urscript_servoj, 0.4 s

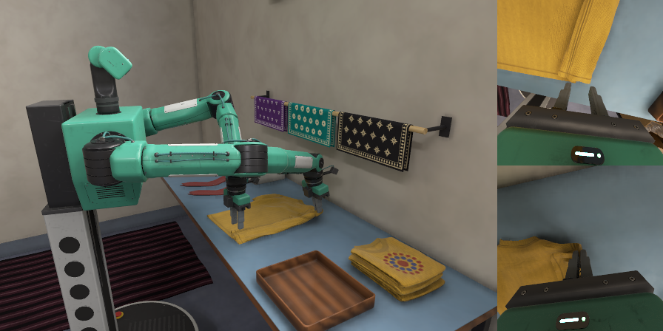R joints 89 11 -110 53 -84 62 28, 797 -79 56, 20 7 -98, 25 -97 -1, 3. L joints 103 -6 -117 94 103 -61 114, 456 -141 73, -1 0 -100, 34 -94 0, 36. Torso joints 614. Base. Camera 278 -1190 637, 20 93 -31, 98 -22 -3
servoj([1.5610, 0.1945, -1.9188, 0.9325, -1.4634, 1.0846, 0.4941]) # right
rq_move(247) # right
servoj([1.8034, -0.1103, -2.0386, 1.6447, 1.7984, -1.0692, 1.9853]) # left
rq_move(172) # left
set_torso([0.614])
set_base([0.000, 0.000, 0.0000])

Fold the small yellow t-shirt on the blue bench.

servoj([1.5467, 0.1773, -1.9192, 0.9030, -1.4556, 1.0984, 0.4798]) # right
rq_move(255) # right
servoj([1.7951, -0.1055, -2.0472, 1.6464, 1.7888, -1.0618, 1.9850]) # left
set_base([0.000, 0.000, 0.0002])
